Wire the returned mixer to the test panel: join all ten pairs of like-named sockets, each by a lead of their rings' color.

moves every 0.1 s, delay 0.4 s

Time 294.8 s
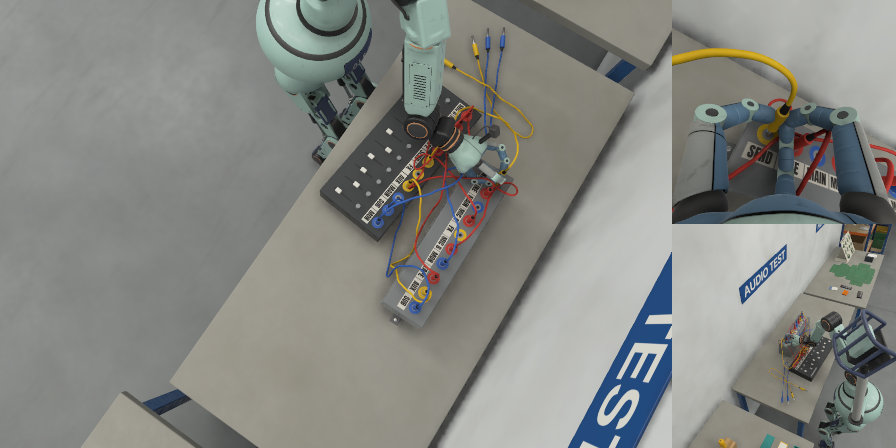C578 R599790342581540456451505413007t500482632i507505632m496506632e534688406

R499502500t500521485i476486475m522483473
Rt500522484i475485473m523483471
Rt500523484
hold
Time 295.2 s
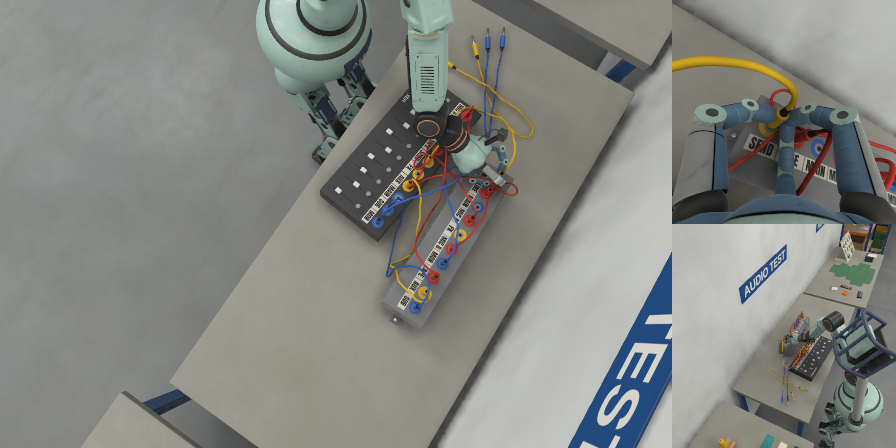C578 R599791342575553460450505414007t500482632i508505632m497506632e532685410

R499501500501500503500t500522485i476486474m522484473
R500500501505500510500t500515490i485491485m512489484
R501499501508500514500t500505497i499499496m496499496
R501498501508500515500t500499500i507504500m488504500
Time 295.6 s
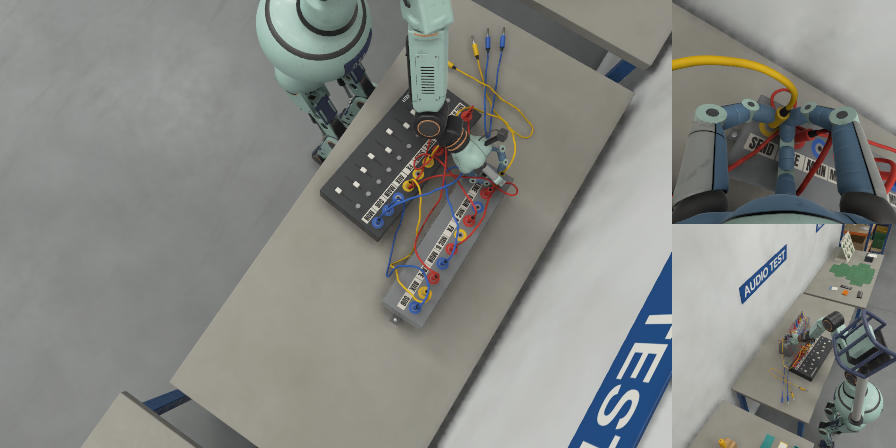C578 R599792342575553460450505414006t500482632i508505632m498506633e533685410

R502498501507500513500i508503501m487504500
R502498500506500511500i508502502m488502501
R502498500506500509500i506501501m491501501
R502497501505500508500i502500500
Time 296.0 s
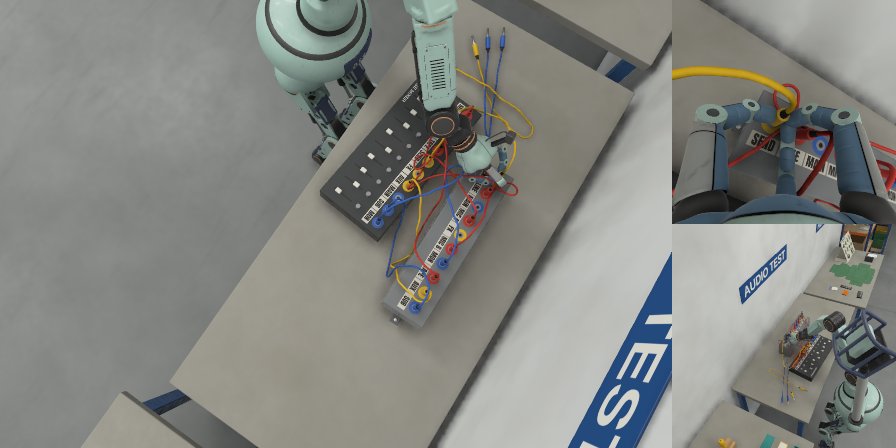C578 R598792343566566464449504414009t500482632i508507631m495508632e532683413

R501496501505500508500t500501500i499500500m497499500
R500495501505500508500m501499500
R500494501505500509500m504499500
R501494501506500510500
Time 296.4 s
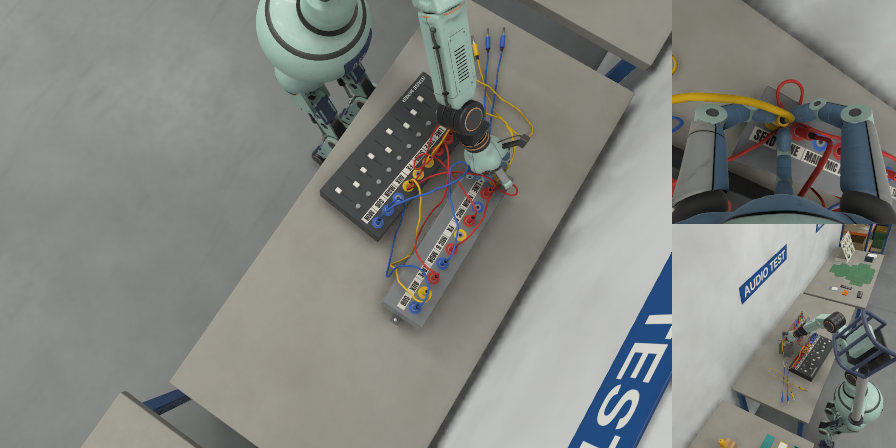C578 R599791343554579470448503414023t500482632i517509633m481510633e533681415

R500494501507500511500m503500500
R500496500506500512500
R499497500505500510500m501500500
Rt500499500
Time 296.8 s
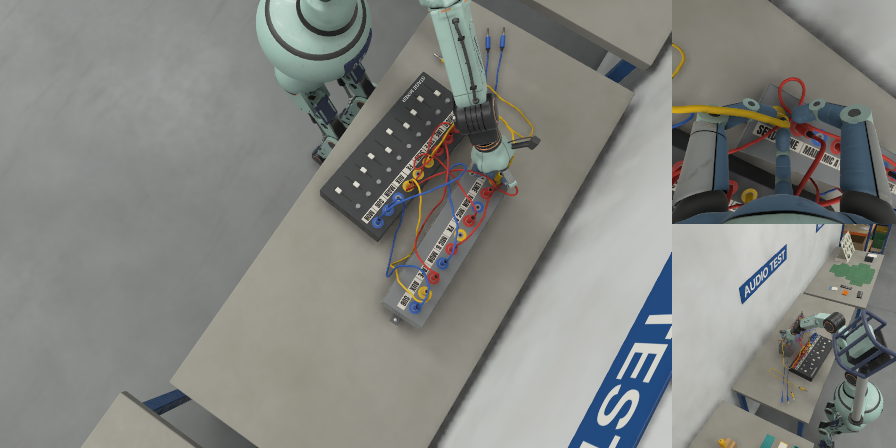C578 R599789343544587476448503415021t500482632i515509633m482509633e534681416

hold
R500500500
hold
Rt500505500i496497500m504498500
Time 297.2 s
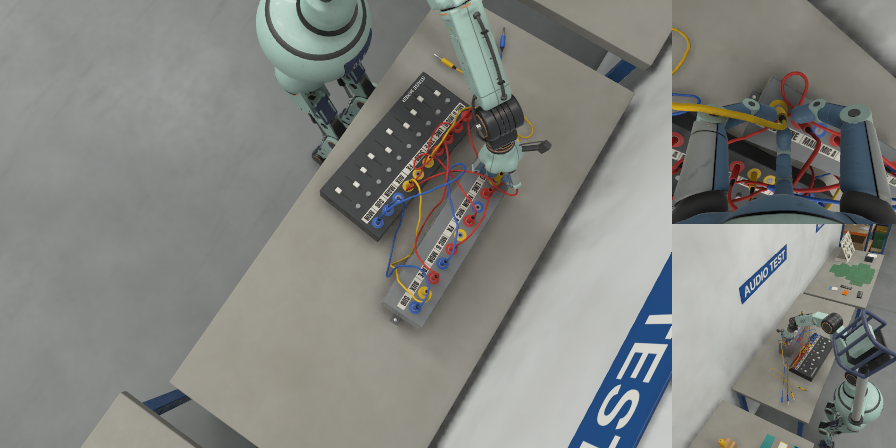C578 R598787343530594483448502415020t500483632i515509633m484509633e536683415

hold
Rt500505500i495497500m505498500
Rt500504500i495497500m505497500
Rt500504500i495497500m505497500
Rt500504500i495497499m500500499
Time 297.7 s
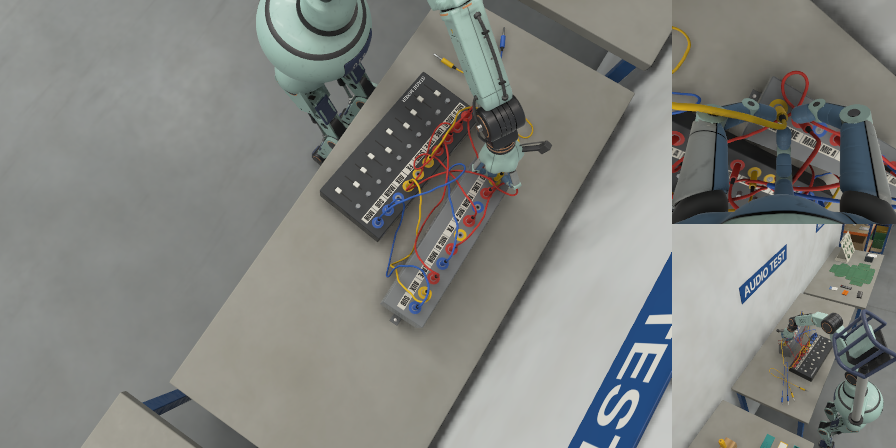C578 R598787343530594484448502415018t500483632i515509633m485508633e536683415

Rt500506496i490495493m510494493
Rt500514489i481489482m520489483
Rt500515488i479488480m522487481
Rt500517486i477487477m523486478
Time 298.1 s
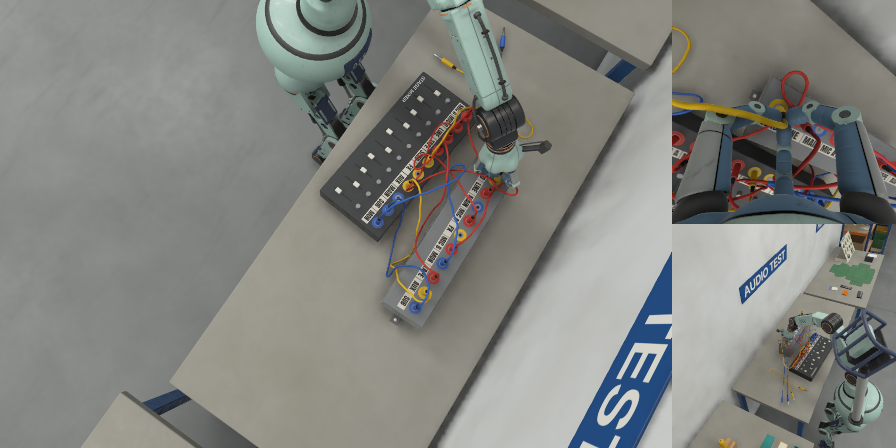C578 R598787344530594483448502415007t500489633i510505634m489506634e536683415

R501502499t500519484i476486474m525485474
R501507498t500520482i474485471m527484471
R501512498
R501515498
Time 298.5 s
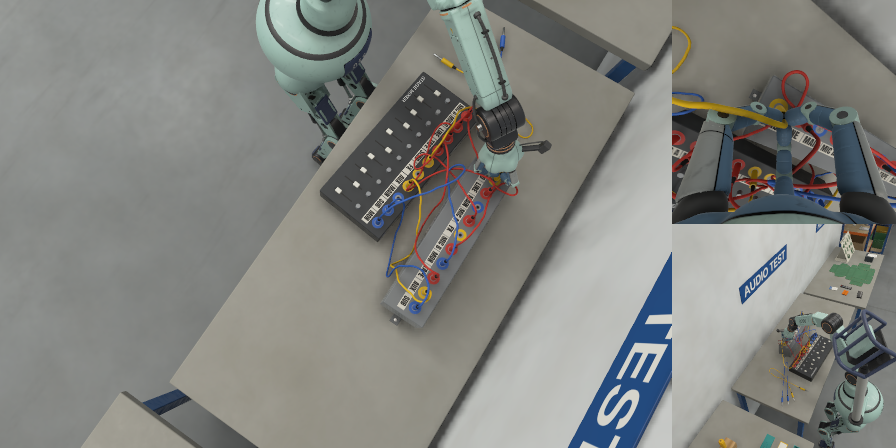C578 R598787344530594484448502415005t500490633i508505633m490506633e536683415

R502518498
R502516498
R502516498
R502516498
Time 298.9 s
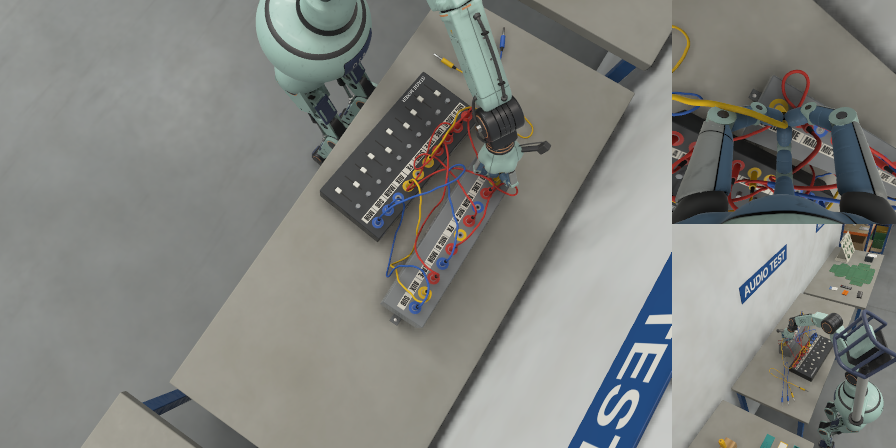C578 R598788344530594484448502415005t500490632i508505633m490507633e537684414

hold
hold
R501508499t500519486i476485475m526485476
R501501500t500509493i486491486m516491487
